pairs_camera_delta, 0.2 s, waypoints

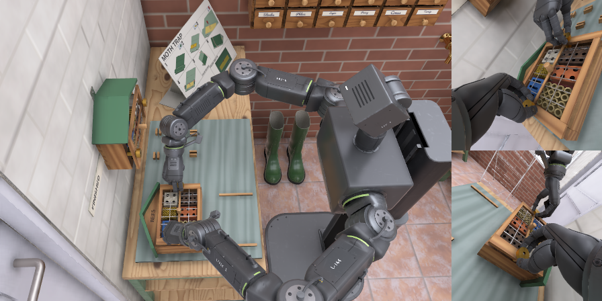R -152 111 1175, -1 59 80, -4 80 -59, 18, tips 13 25 104, 20 56 105, 5 55 105, -9 36 47, -18 35 43. L -142 261 1073, -4 55 84, 90 38 -21, 13, tips 16 -27 104, 20 -49 104, 5 -55 105, -8 -36 47, -18 -35 42. Base. Camera 1953, 1 -56 -83

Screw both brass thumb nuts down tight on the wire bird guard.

R: position x=+0 y=-1 z=+0 grip=-15 thumb thumb_x=+2 thumb_y=+22 thumb_z=-9 index index_x=-2 index_y=-14 index_z=-5 middle middle_x=+0 middle_y=-11 middle_z=-5 ring ring_x=+0 ring_y=+0 ring_z=+0 little little_x=+0 little_y=+0 little_z=+0 | L: position x=+0 y=+1 z=-1 rotation rx=-0.1 ry=+0.2 rz=+0.0 grip=-13 thumb thumb_x=-8 thumb_y=-18 thumb_z=-7 index index_x=-1 index_y=+4 index_z=-2 middle middle_x=+0 middle_y=+14 middle_z=-5 ring ring_x=+0 ring_y=+1 ring_z=+1 little little_x=+1 little_y=+1 little_z=+1 | base forward=+0 left=+0 turn_left=+0.0
